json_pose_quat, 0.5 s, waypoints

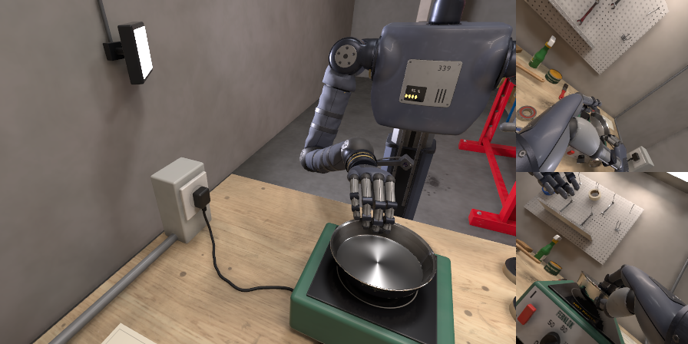R 577 -31 133, 75 25 -61, 57 23 79, 0, tips 16 42 124, 22 58 125, 5 53 126, -12 57 121, -27 61 109. L 474 141 284, 29 -96 -8, -96 -29 1, 96, tips 15 12 123, 21 -106 124, 4 -106 125, -13 -107 122, -28 -104 102. Camera 1013 -28 475, -75 -42 -50, -47 88 -3
{"right": {"position": [0.577, -0.031, 0.133], "rotation": [0.266, 0.512, 0.736, 0.352], "gripper": 0.000, "thumb": [0.016, 0.042, 0.124], "index": [0.022, 0.058, 0.125], "middle": [0.005, 0.053, 0.126], "ring": [-0.012, 0.057, 0.121], "little": [-0.027, 0.061, 0.109]}, "left": {"position": [0.474, 0.141, 0.284], "rotation": [0.407, 0.590, -0.436, 0.544], "gripper": 0.096, "thumb": [0.015, 0.012, 0.123], "index": [0.021, -0.106, 0.124], "middle": [0.004, -0.106, 0.125], "ring": [-0.013, -0.107, 0.122], "little": [-0.028, -0.104, 0.102]}}

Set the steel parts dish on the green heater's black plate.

{"right": {"position": [0.579, -0.029, 0.123], "rotation": [0.272, 0.510, 0.738, 0.349], "thumb": [0.015, 0.066, 0.113], "index": [0.020, 0.043, 0.119], "middle": [0.005, 0.046, 0.122], "ring": [-0.012, 0.054, 0.120], "little": [-0.027, 0.061, 0.108]}, "left": {"position": [0.473, 0.141, 0.285]}}
